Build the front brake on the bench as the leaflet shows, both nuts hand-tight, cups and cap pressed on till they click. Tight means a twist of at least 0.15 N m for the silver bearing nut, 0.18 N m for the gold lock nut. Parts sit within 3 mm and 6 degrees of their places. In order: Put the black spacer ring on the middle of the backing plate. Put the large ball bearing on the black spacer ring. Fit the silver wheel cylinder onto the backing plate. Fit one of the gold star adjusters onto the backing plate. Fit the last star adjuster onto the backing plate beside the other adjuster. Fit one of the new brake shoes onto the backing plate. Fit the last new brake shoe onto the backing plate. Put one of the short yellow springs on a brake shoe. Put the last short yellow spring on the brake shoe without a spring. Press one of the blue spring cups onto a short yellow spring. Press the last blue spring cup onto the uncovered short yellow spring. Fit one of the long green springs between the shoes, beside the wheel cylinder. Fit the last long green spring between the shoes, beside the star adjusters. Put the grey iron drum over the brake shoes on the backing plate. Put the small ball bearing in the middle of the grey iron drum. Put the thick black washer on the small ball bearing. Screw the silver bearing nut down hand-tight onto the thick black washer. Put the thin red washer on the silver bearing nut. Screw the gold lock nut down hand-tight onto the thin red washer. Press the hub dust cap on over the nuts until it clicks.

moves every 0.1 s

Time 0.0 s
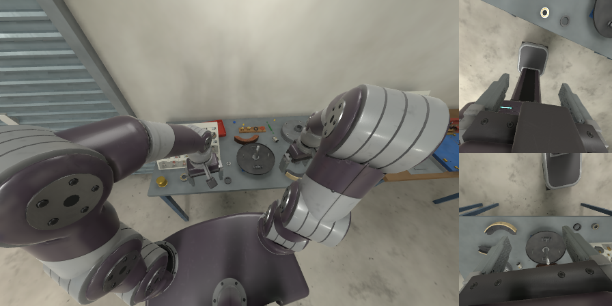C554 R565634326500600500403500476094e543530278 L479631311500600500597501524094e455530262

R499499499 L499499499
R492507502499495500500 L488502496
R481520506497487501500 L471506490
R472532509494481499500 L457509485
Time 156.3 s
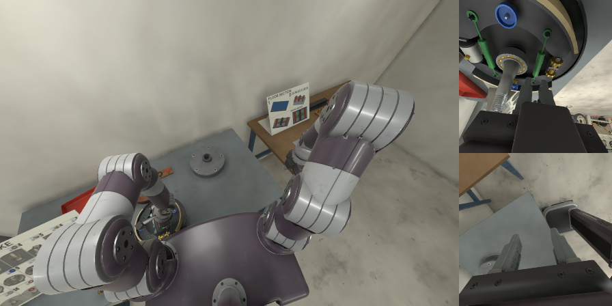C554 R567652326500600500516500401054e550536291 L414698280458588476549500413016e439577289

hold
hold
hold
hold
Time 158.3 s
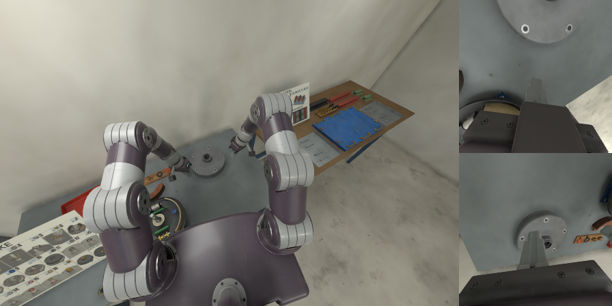C554 R502677371466594500431475432000e529564329 L447688349526596503595475480000e436571310

R456515531501519508500 L507497558512482493500
R457514531502519508500 L507497557512483494500
R457513531503519508500 L506497558512483494500
R458513531503519508500 L505497556512483495500
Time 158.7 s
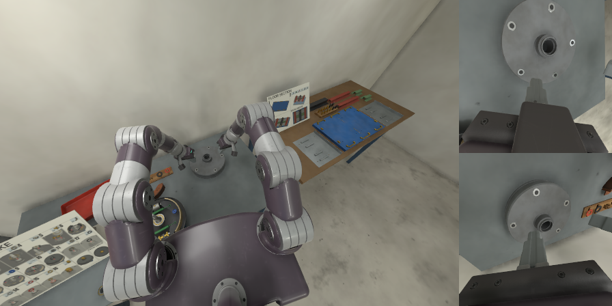C554 R486683382459591510419470450000e521575334 L449688369531593522595469497000e437579313

R464512527503517507500 L504496549512484496500
R471509521503513505500 L504496540510487497500
R483504513502508503500 L503497524506492498500
R492500506 L501498510
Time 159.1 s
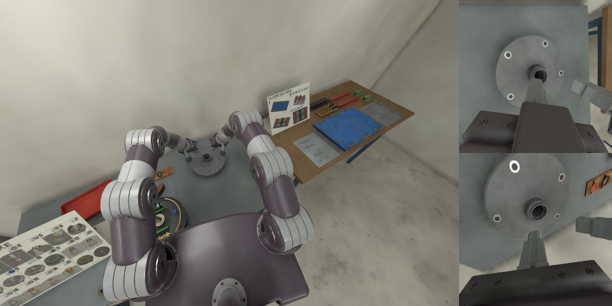C554 R474688391457588521413465465000e515584336 L451687386529588539593465510000e439585316

R498499501 L500498502502499500500
hold
hold
hold
hold
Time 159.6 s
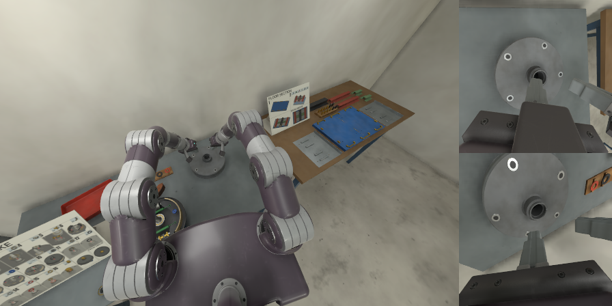C554 R474688392456587521413465465000e515584336 L451687387529587540593465510000e439585316

hold
hold
L501498498
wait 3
R500501499 L500501499
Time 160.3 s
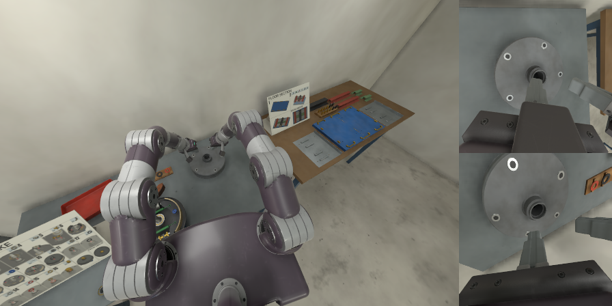C554 R474688392456587521413465465000e515584336 L451687387529587540593465510000e439585316

R500507499e500509502 L500508499e500510502
R500516499e500517502 L500517499e500518502
R501521498e500521502 L500521498e500522502
R501518499e500519501 L500518499e500519501
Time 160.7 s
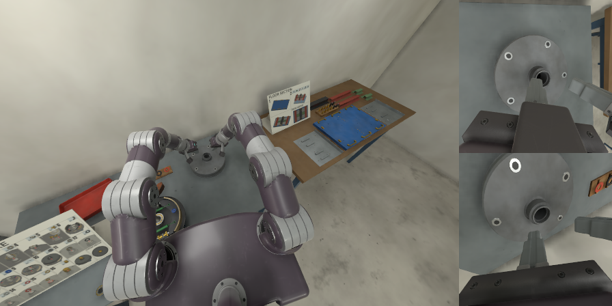C554 R474690392456587521413465465000e514586337 L451689387529587540593465510000e439587317

R500514499e500516501 L500514499e500516501
R500511498e500514500 L500511498e500514500
R500513498e500516500 L500512498e500516500
R501515498e500518501 L500515499e500518501
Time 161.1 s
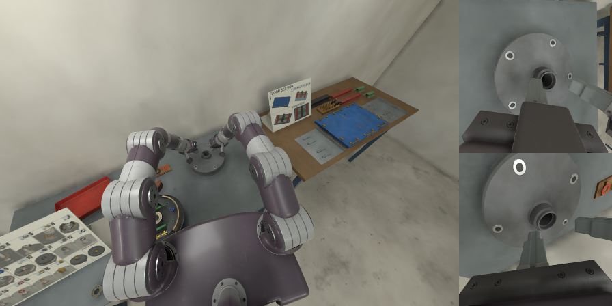C554 R474690392456587521413465465000e514586336 L451689387529587540593465510000e439587316

R500514499e500516501 L500514499e500517501
R500508499e501511500 L500508499e501511500
hold
Re501501500 L501499498e501502500
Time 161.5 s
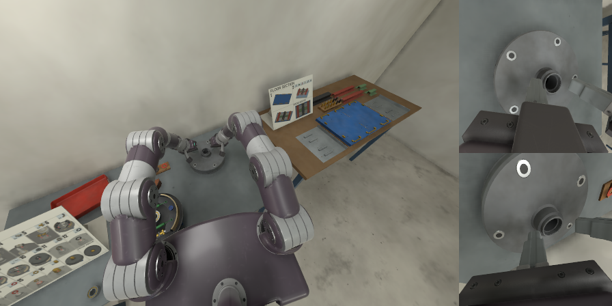C554 R474689392456587521413465465000e515585336 L451688387529587540593465510000e439586316

Le500501501
Re500502501 Le500502501
hold
hold
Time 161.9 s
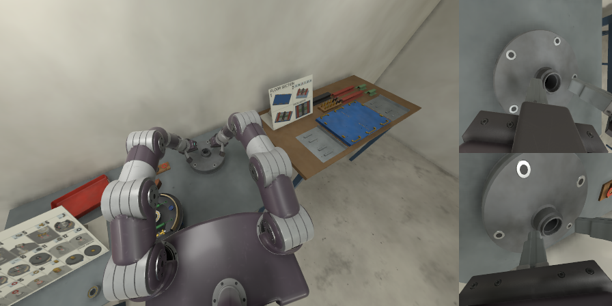C554 R474689392456587521413465465000e514585336 L451688387529587540593465510000e439586316

R503503501501501501500 L501505498
R505510501 L502513498
R502520500 L504521499
R497525499 L505525500
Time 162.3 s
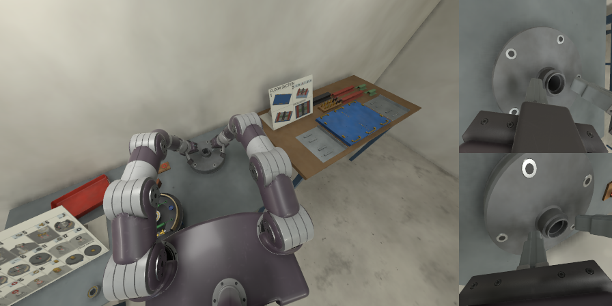C554 R475694393456587522413465466000e515589338 L452693387529587540593465510000e439590318

R494517498 L506517501
R493506497 L507506501
R493499497 L507500500
R495500497 L505499500
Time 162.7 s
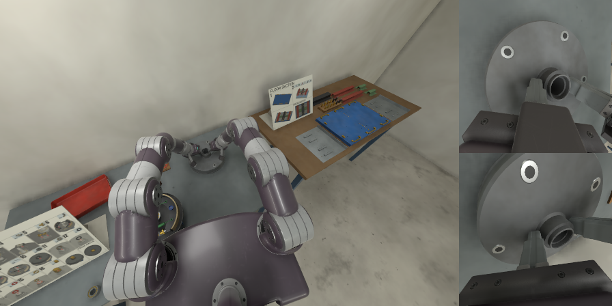C554 R473698392456587522413465466000e513593338 L454698388528587540593465510000e441594319

R495500498 L506500500
R493500497 L507500501
hold
hold
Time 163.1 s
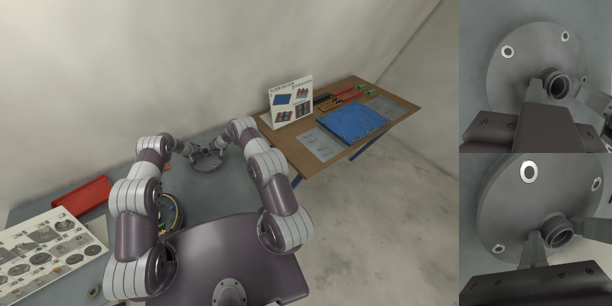C554 R473698392457588523412466466000e513593338 L454698388527588540593466511000e441594319

R493499497 L508499501
R493497497 L508497501
R493494497 L508494501
R492491497 L508491501
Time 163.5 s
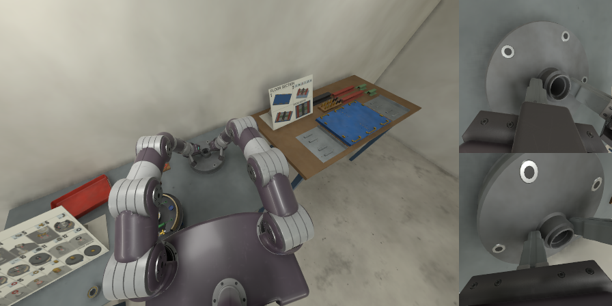C554 R473698392458588523412467466000e513592337 L454698387527588540593466511000e441593318

R492487497500499503500 L508487501
R493482497 L508482501
R493475497 L508475501
R492471498 L508472500
